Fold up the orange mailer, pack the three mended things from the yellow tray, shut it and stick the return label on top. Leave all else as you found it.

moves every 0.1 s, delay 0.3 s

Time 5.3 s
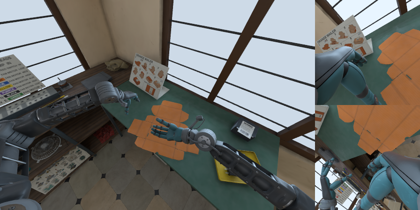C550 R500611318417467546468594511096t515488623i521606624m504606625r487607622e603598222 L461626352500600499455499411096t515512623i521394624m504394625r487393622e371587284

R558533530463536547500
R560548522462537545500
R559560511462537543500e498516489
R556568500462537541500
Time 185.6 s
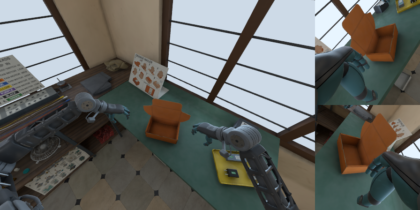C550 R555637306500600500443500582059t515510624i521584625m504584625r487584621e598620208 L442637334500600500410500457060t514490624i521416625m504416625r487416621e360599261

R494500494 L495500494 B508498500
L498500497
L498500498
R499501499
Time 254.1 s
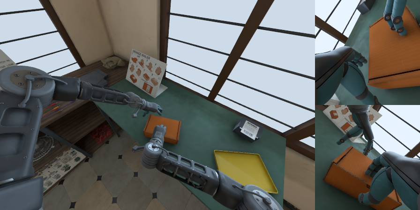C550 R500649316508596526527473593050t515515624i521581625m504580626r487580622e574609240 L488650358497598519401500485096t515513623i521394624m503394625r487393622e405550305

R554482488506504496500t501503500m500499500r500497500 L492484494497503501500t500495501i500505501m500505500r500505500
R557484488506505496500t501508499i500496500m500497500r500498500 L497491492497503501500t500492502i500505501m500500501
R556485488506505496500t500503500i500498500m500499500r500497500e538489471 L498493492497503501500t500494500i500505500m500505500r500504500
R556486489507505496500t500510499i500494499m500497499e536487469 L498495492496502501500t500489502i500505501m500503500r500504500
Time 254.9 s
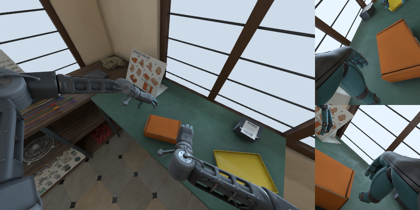C550 R538632308519591538534458584037t515523624i521574625m504575625r487576621e602600222 L480634356496599512401498490081t515499625i521404626m504402625r488402622e395547300

R558499496510507494500t500503500i500499500m500499500r500499500 L500498492497502501500t500501499i500502499m500505500r500505500
R559500497510508494500t500501500 L500498492497503501500i500503500m500505500r500505500
R559501497509508494500t500501500i500499500m500499500r500499500 L500497492497503501500t500493500i500504500m500505500r500505500
R558501498509508494500e512494470 L499498492497503501500t500497500i500505500m500505500r500505500
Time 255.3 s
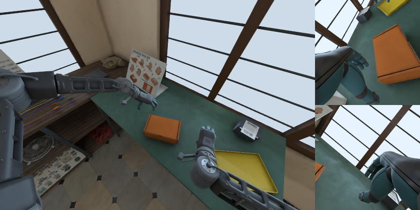C550 R562629306529584546538446575040t515519625i521574626m504574625r487575621e612597207 L480633353496600509400496494076t515498625i521407626m504408626r488408622e394547300

R558500498510507494500i500499500m500499500r500499500e510492473 L500498491497503501500t500497500m500505500r500505500
R559500498510507495500r500499500e508493475 L500498492496502501500t500498500i500504500m500505500r500504500
R559501498510508495500t500504500i500498500r500498500e506497477 L500498493497502501500t500497500i500505500m500505500r500505500
R559501498510508494500t500501500m500499500r500499500e504499481 L500498494498502501500i500505500
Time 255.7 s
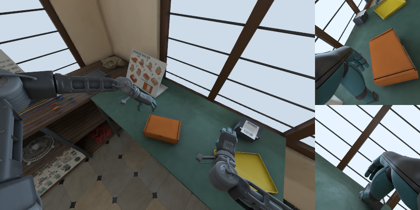C550 R586629305541575553540434563038t515521625i520573626m504573625r487574621e617595195 L480632350495600505400495498065t515494625i521413626m504414626r488414622e394547299

R554501498509507494500t500503500i500498500r500499500e503499485 L500499495498502501500t500497500i500505500
R547501498508506495500t500499500i501499500m500499500e502499490 L500499497t500497500m500501500
R533500499506504497500 Lt500497500
R516500499t500499500 L500500499t500497500
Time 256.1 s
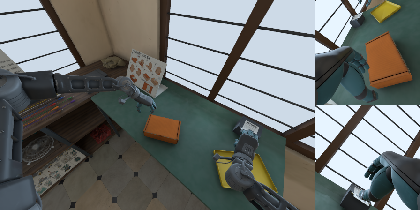C550 R610628305552563558540422549034t515523625i520572626m504572625r487572621e619594187 L480631346493600501400493501057t515491625i521418625m504420626r488419622e394547299

Lt500495499i500504499m500502499
L500500500t500489499i500507499m500504499
Lt500499500i500499500m499500500
Lm500498500
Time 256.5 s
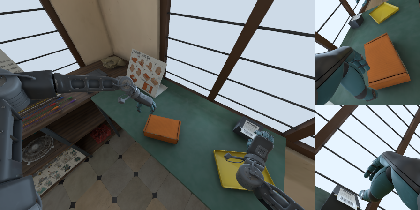C550 R622628304556557560540418542034t515522625i521571626m504572625r487572621e620593185 L480631346493600500400493502052t515487625i521421626m504420626r488420622e394547299

hold
R500503501500501500500 Li500499500m500499500
R502509503
R504519506t500501500m500499500r500499500
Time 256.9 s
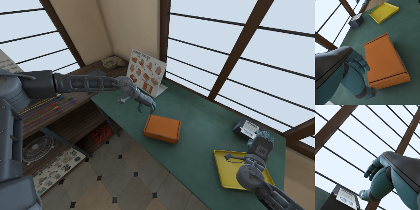C550 R621628304556557559540418542034t515522625i521571626m504572625r487572621e619593185 L480631346493600500400493502048t515484625i521421625m504421625r488420622e394547299

R507531508
R510539512500501500500t500504499i500497499r500498500
R514542516t501508498i499495499m500498499e490516521
R517534519t500502500i500499500m500499500r500496500
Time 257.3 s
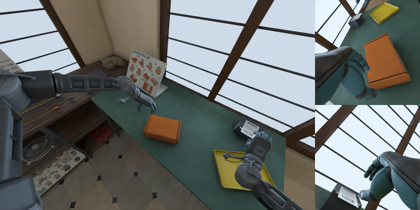C550 R623633306557557559540418541034t515522625i521571626m504571625r487572621e618597188 L480631346493600500400493502050t515485625i521421625m504420625r488420622e394547299

R519520520t500505499i500498500m500499500
R519509518t499501501i500497501m500496501r500496500
R517502517t500502500r500496500
R513500513t500501501i500497500m500495500
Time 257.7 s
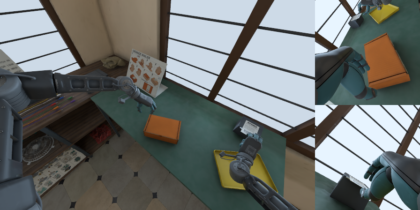C550 R629648313557557559540418541027t515527624i521568625m504570625r487569621e614602195 L480631346493600500400493502050t515485625i521421625m504420625r488420622e394547299

Rt500502499i500498499m500499499
Rt501507498i500495498m500498499
Rt500502500i500498500m500499500
Rt500504500i500497500m500498500r500495500
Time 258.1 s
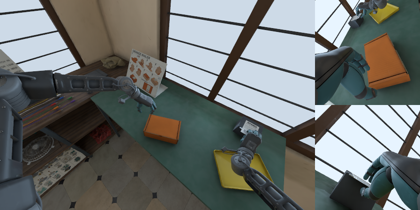C550 R635649319557557559540418541020t515529624i521564625m504565625r487564621e613603199 L480631346493600500400493502050t515485625i521421625m504420625r488420622e394547299

Rt499500501i500498501m500496500r500496500
Rt499502501i500497501m500496501r500495500
Rt500502501i500496501m500496501r500495500
Rt500503500i500495500m500495500
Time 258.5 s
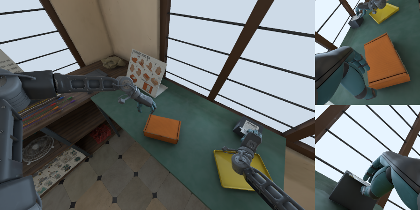C550 R635649319557557559540418541013t515534624i521561625m504563625r487562621e613603199 L480631346493600500400493502050t515485625i521421625m504420625r488420622e394547299

Rt500505500i500493500m500494500r500495500
Rt500505500i500493500m500494500r500495500
Ri500498499m500494500
Rt500503499i500496498m500498499r500495500
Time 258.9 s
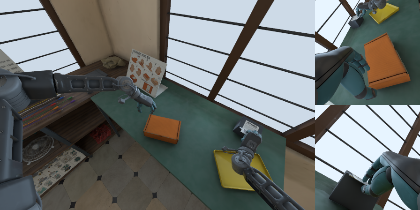C550 R635649319557557559540418541006t515536624i521556626m504558626r487556621e613603199 L480631346493600500400493502050t515485625i521421625m504420625r488420622e394547299

R501501501t501509497i499494498m500497498r500495500
Rt501511496
Rm500499499r500498499
R500496500r501497499
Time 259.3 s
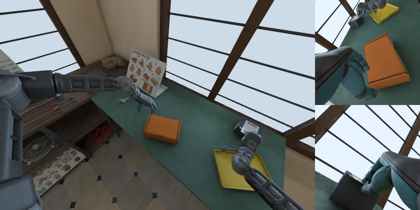C550 R635649319557557559540418541003t515535625i521552626m504554626r487550622e613603199 L480631346493600500400493502050t515485625i521421625m504420625r488420622e394547299

R501485500t501512496i500495498
R500471500t501512496i500494498m500498499e508485495
R498460499t501512496r501497498e510480492
R497452497e510479489
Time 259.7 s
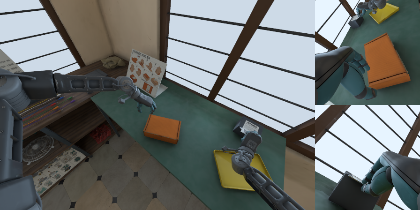C550 R635648319558557558540418541000t515538624i520551626m504553625r487550622e613602198 L480631346493600500400493502050t515485625i521421625m504420625r488420622e394547299

R496449495t502513496i500495498m500497499e509481488
R494454495e508482488
R495466495m500496498r500501501
R496481496
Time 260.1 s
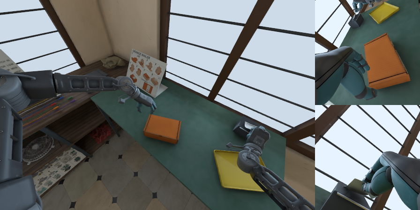C550 R634631318557557558540418541000t515540624i521549625m504553625r488546620e617594194 L480631346493600500400493502050t515485625i521421625m504420625r488420622e394547299

R498492498
hold
hold
hold
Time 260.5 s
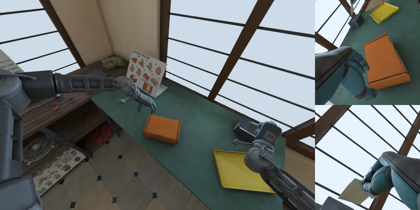C550 R632619316557558558540418541000t515540624i522549625m504553625r488547621e619591192 L480631346493600500400493502050t515485625i521421625m504420625r488420622e394547299

R489501501500499500500
R475502503501497499500
R458503505501495499500
R447504506501493499500t502513495i499495498m501495497e496506512
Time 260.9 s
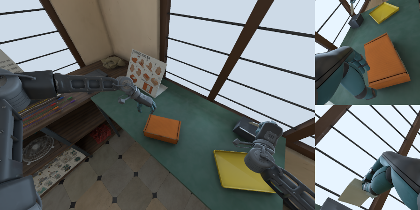C550 R632619316557557558540418541000t515540624i522549625m504553625r488548621e619591192 L480631346493600500400493502050t515485625i521421625m504420625r488420622e394547299

R441503506502493499500e494506517
R441503506502493499500e493508518
R441503506502493500500e491510519
R441505506501492500500e489512520
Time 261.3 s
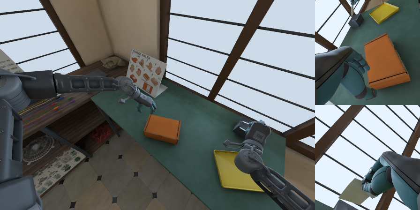C550 R614620318554556563536417543000t515540624i521549625m504553624r488548621e617593197 L480631346493600500400493502050t515485625i521421625m504420625r488420622e394547299

R441504506501492499500e488512521
R442504506501492499500e486512523
R442503506502493499500e484511525
R442503506502493499500e481512526
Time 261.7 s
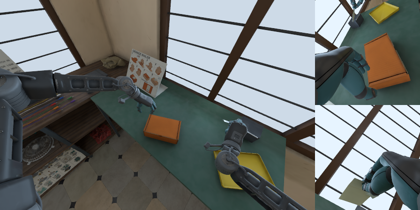C550 R590621321547554570531416544000t515540624i521549625m504552624r488548621e613598205 L480631346493600500400493502050t515485625i521421625m504420625r488420622e394547299

R441504506501493499500e479513526
R442504506501492499500e478511526
R442504506501492499500e476511526
R442503506502493499500e474511526
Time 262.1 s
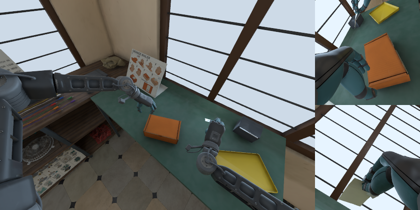C550 R566622323541551576525414545000t515540624i521549625m504552624r488548621e605603215 L480631346493600500400493502050t515485625i521421625m504420625r488420622e394547299

R441503506502493500500e471512525
R441504506501493500500e470510524
R442504506501492499500e468509523
R444503506501492499500e467508522
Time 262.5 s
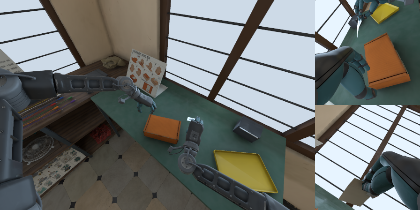C550 R542624326533549581519413545000t515540624i521549625m504552624r488548621e595607226 L480631346493600500400493502050t515485625i521421625m504420625r488420622e394547299

R453503505501494499500e472506517
R465502504501496500500e479504512
R482501502
R494501500500499500500
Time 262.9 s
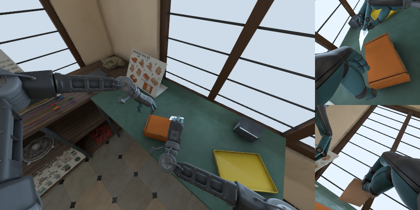C550 R518625328525548584514412546000t515540624i521549625m504552624r488548621e582611234 L480631346493600500400493502050t515485625i521421625m504420625r488420622e394547299

hold
R501500500
hold
hold
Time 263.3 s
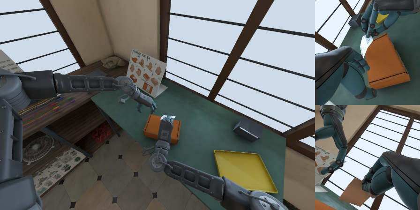C550 R511626329523547585512412545000t515540624i521549625m504552624r488548621e579612236 L480631346493600500400493502050t515485625i521421625m504420625r488420622e394547299

R500511500
R500521499 L501500499
R498525494 L505503498
R497522489i499496498m500494497e498508496 L511506495
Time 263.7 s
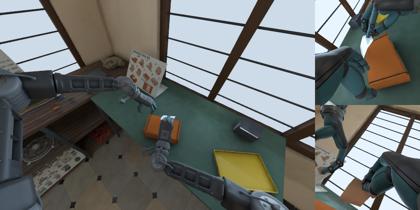C550 R511626329523547585512412545000t515540624i521549625m504552624r488548621e579612236 L480631346493600500400493502050t515485625i521421625m504420625r488420622e394547299

R497522487 L522511491
R497522488 L533515487500499500500
R497523489 L541520483
R498522490 L544523482500498500500e537500513
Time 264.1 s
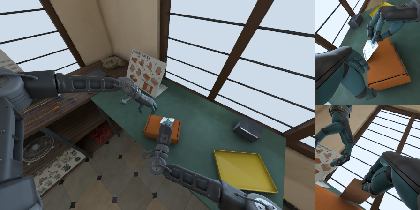C550 R511635326523547585512412545000t515540624i521549625m504552624r488548621e577616234 L483632345493600500400493502050t515485625i521421625m504420625r488420622e397546301

R499515494 L536525485e533506512
L525526491e525509509
L515525496500500499500e519510507
Rt502510497i500497499m501497498 L510523497e514511506
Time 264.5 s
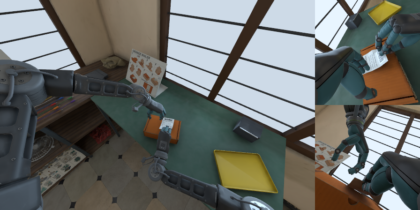C550 R509644322523547585512412545000t515539624i521549625m504552624r488548621e576620231 L499641338492600500400492500050t515485625i521421625m504420625r488420622e412546306

Rt500504499i500499500m500499500 L505516498
Rt500500499i500501501m500502501r500501500 Li500493502
Rt500498500i500503501m499505501r500503500 Li500489503m500494503
R499500498t500496499i500508501m500506500r500505500 Li500486503m500493503
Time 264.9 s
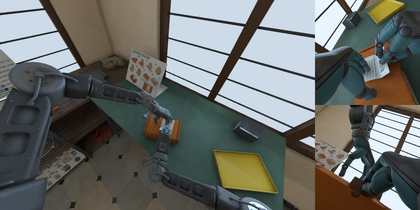C550 R510645322523547585512412545000t515538624i521549625m504550623r488549622e576620231 L506648337495600500400495500044t515485625i521429623m504425624r488420622e417550308

Rt500492500i500514500m500509500r500514501 Li499484503m500492503
Rt501491500i500512500m500507501r500511500 Li499482502m500491503
Rt501492500i500510500m500505501 Li499480502m500491503
Rt502495500i500502499 Li499479501m500490502
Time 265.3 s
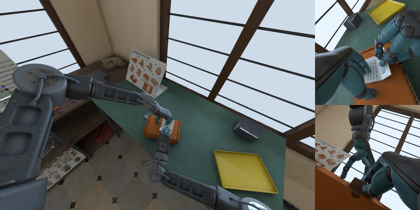C550 R509645322523547585512412545005t514535624i521553626m504556624r488552622e576620231 L507648337496600500400496500043t515485625i521430624m504425624r488420622e416550308

Li499477501
R501501498499500500500t503497501r499501500 Li499477501m500489503
R501500498492500502500 Li499478500m500490502
R501500499485500504500t503498501 Li499478500m500491502
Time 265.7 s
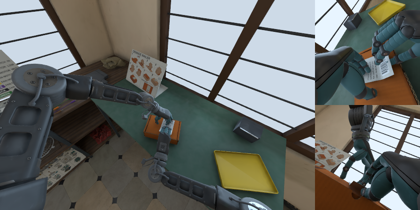C550 R509645322523547585512412545019t514528624i521563626m504562625r488562622e576620231 L506648337496600500400496500045t515485625i521427625m504423625r488420622e416550308

R501499501481500505500e507493502
R501498501481499505500
R501498501481499505500 Li500481499
R501499500481500506500t503501500
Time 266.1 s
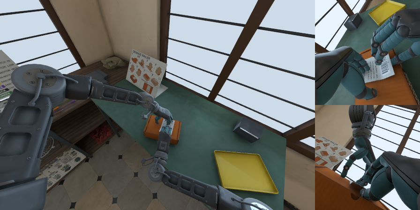C550 R510645322521558578515419556020t514527624i521562625m504562625r487563622e578619231 L506648337496600500400496500050t515485625i521421625m504420625r488420622e416550308

R501499500480500506500e501492505 Lm499493502
R503499501480500505500t499505500 Li500482499
R504499501481500505500
R502500499481500505500 Li500486500
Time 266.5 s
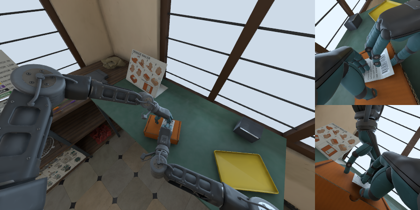C550 R509645322516578560521438576020t517527625i521562625m504562625r487563622e579616232 L506647337497600500400497500051t515486625i521419625m505419625r488420622e416550308

R499500493484499504500 Lm499493502
R498498487486499503500 Li501489500
R498495481488500503500e501495503 Li501491500
R497491480489500503500 Li501492500
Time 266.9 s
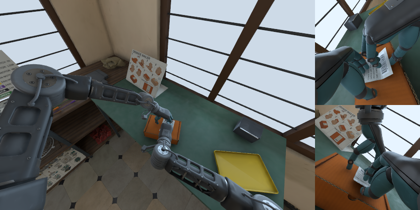C550 R510645322510592537524462589016t516531625i521562625m504562625r487563622e578614234 L506648337497600500400497500053t515486625i520415625m504420625r488420622e416550308

R498493486493500502500 Li501493500m499494502
L498515496i500493500
R501500498499500500500 Li500494501
Li500495501
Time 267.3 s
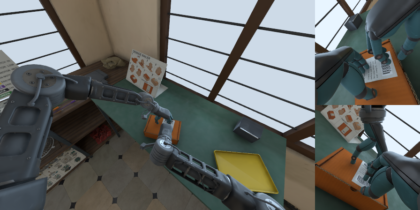C550 R508643315505597522525477594016t516531625i521562625m504562625r487563622e579612235 L506647337497600500400497500053t515486625i521416626m504420625r488420622e415550308

Li500496500
R501500496499499500500t499499500i500501500m500501500r500501500 Lm499494501
R503497493499497500500 Li500496500
R506491488498494500500t500496500i500504500m500504500r500503500 Li500497500
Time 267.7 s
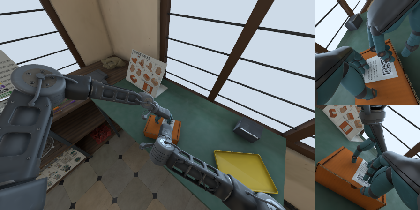C550 R508643315505598520525479595016t516531625i521562625m504562625r487563622e579612235 L507647337497600500400497500052t515486625i521417626m504420626r488420622e415550308

R510484481497489500500t500497500 Li500498500
R514479477497486500500t500495500i500506500m500506500r500505500 L496509495
R519479476496484500500t500496500 L496498494i501499501
R526481481495482500500t500494500i500505500m500505500r500506500e537482477 L495491485i501501501m500495502
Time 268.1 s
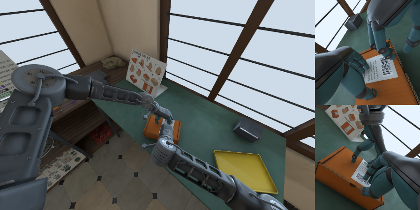C550 R509640312504598519519481596020t515529625i521564625m504564625r487565622e584611233 L507648337497600500400497500052t515486625i521417625m504420625r488420622e416550308

R534484487495480500500t500496500e539479472 L492489473i500504500m501498501
R542486493495480499500t500495500i500505500m500505500r500505500 L491494467i500504499m501504499
R546490497495480499500m500503500 L490503466m501505499
R548492499496480499500t500495500i500505500m500505500r500504500 L492510473i500502500m501505499
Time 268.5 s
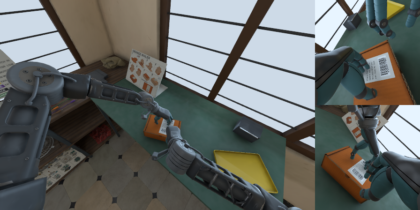C550 R518632304500599513496487599032t515524625i521570625m504570625r487571622e598604224 L505645333494600500400494500055t515486625i522417626m503415627r488420622e415544306

R549492500496480499500i500503500m500503500 L495515485
R548492500496480499500t500496500i500504500m500504500r500504500 L498508494
R546492501496481498500 L499491499e495497497
R538494500496484499500t500497500m500503500r500503500 L489479501500498501500e483490491
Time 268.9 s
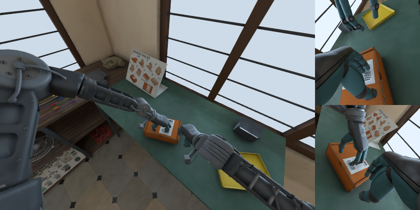C550 R536628302499600507468493595042t515519625i521576625m504575625r487576622e610597212 L502647321493600500400493500050t515486625i521420625m504420626r488420622e416539304

R527496500497488499500i500501500 L473472506500494499500e468484483
R515498500499493500500 L456474509500490499500e456483477
R505500500499497500500 L447478511500487498500e449487472
L444481510501486498500e448491468
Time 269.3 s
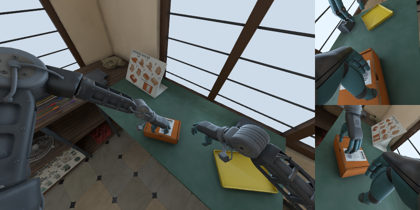C550 R554625302499600501446499584049t515515625i521578625m504579625r487579622e614593206 L499642321493600500400493498050t515486625i521421626m504421626r488420622e410535300

L443482511501486498500
L442482511500487499500
L442482511500487499500
L446484510500487499500
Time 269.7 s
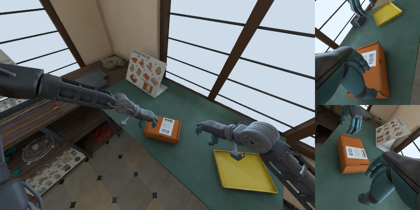C550 R556624302499600500443500582050t515514625i521579625m504580625r487580622e614592206 L478633325497600500402497480050t515486625i521421626m504421626r488420622e389531288

L453486509500488499500
R501500500 L467490506500492499500
L483494504500496500500
hold
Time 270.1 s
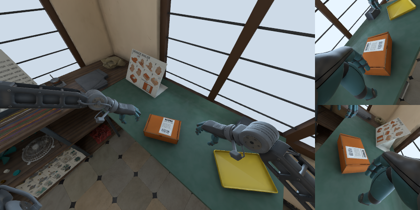C550 R556624302499600500443500582050t515514625i521579625m504580625r487580622e614592206 L456627328500600500407500463050t515486625i521421626m504421626r488420622e372532272

hold
hold
hold
hold
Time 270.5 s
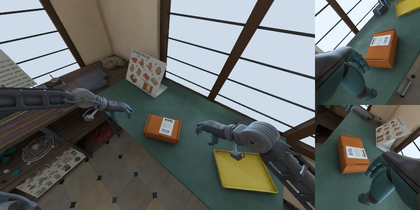C550 R556624302500600500443500582050t515514625i521579625m504580625r487580622e614592206 L450624329501600499409500458050t515486625i521421626m504421626r488420622e370532268

hold
hold
hold
hold
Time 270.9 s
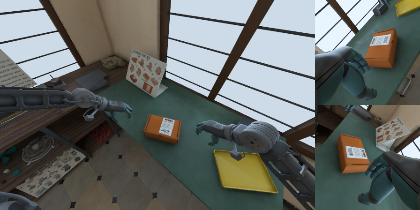C550 R556624302500600500443500582050t515514625i521579625m504580625r487580622e614592206 L450624329500600499409500458050t515486625i521421626m504421626r488420622e370531268

hold
hold
hold
hold
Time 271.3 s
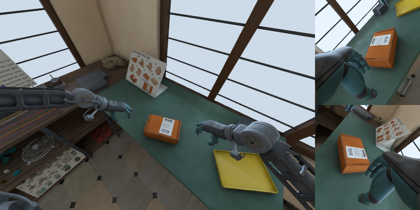C550 R556624302500600500443500582050t515514625i521579625m504580625r487580622e614592206 L450624330500600500409500458050t515486625i521421626m504421626r488420622e370531268

done
